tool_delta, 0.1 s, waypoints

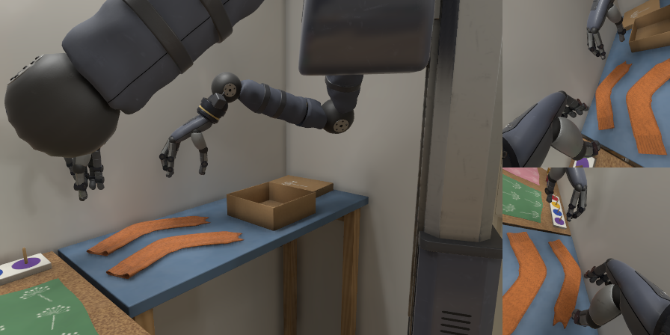R -162 211 911, 0 100 0, -100 0 -7, 63, tips 15 12 125, 20 91 128, 4 89 125, -12 90 122, -27 92 108. L -324 199 725, 0 100 0, 2 0 -100, 61, tips 15 -14 125, 20 -91 128, 4 -89 125, -12 -91 122, -27 -92 108. Base. Camera 357, -1 22 97, 100 3 0

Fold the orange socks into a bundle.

R490495521500500496499t500500500i501501497m500495500r500495500l500494501 L499478524500500514501t500502499i501499497m500505500r500506500l500506501 B500500500
